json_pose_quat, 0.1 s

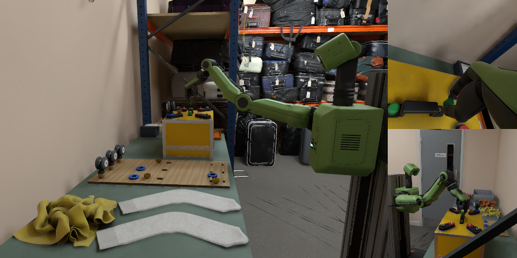R 690 -381 269, 0 0 -100, 95 -31 0, 5, tips 17 32 124, 16 59 125, 6 45 62, -10 44 56. Base. Camera 373 938 391, 22 -95 -20, -97 -22 0
{"arm": {"position": [0.690, -0.381, 0.269], "rotation": [0.002, -0.808, -0.589, -0.001], "gripper": 0.005, "thumb": [0.017, 0.032, 0.124], "index": [0.016, 0.059, 0.125], "middle": [0.006, 0.045, 0.062], "ring": [-0.010, 0.044, 0.056]}, "base": [0.000, 0.000, 0.000]}

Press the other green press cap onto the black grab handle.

{"arm": {"position": [0.690, -0.380, 0.267], "rotation": [0.003, -0.808, -0.589, 0.001], "gripper": 0.000, "thumb": [0.017, 0.051, 0.117], "index": [0.019, 0.039, 0.117], "middle": [0.006, 0.044, 0.063]}}
